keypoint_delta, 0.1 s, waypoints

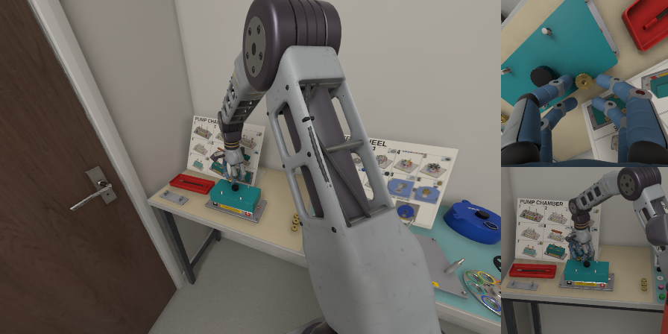R -71 440 594, 0 100 1, -55 -1 83, 32, tips 19 -24 147, 18 24 147, -18 19 145, -18 -19 145. Base. Head -18 33. Camera 541, 0 54 84, 100 0 0

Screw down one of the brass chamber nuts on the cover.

R490500507517501531483501468t500500500i500499500m500504501r500496501 B500500500 E501500
